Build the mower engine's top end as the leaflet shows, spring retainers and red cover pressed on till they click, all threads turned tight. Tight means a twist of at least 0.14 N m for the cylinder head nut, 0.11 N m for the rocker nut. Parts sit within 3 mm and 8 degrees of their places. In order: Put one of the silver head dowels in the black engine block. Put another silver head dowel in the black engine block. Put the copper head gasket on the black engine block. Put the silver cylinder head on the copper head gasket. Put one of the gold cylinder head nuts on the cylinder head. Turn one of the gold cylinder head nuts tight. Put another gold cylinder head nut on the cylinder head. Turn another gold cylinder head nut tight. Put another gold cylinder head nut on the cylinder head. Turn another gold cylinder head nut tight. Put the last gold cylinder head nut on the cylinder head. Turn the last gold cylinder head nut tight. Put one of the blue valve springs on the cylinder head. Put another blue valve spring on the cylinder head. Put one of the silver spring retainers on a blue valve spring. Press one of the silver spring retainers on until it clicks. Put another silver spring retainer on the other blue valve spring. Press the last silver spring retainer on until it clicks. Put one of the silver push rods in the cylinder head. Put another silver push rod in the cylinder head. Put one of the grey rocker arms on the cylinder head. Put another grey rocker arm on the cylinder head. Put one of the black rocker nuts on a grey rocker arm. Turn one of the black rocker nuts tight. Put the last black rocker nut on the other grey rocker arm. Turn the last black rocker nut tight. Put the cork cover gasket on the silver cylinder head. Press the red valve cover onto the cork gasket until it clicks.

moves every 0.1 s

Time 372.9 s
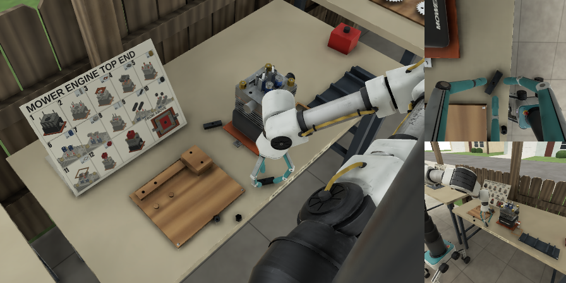C552 R537754409500600499523499403042t500472699i524513699m476514700e607628379

R500519499
R500510498
R500503499501500500500
hold
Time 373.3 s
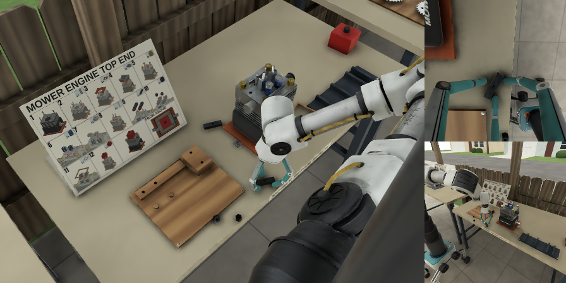C552 R537758409500600500523500403042t500472699i524513699m476514700e606631381

hold
Rt500502500i498499500m503499500
Rt500508500i493496500m507496500
Rt500511500i490494500m511494500
Rt500507500i495497500m504497500
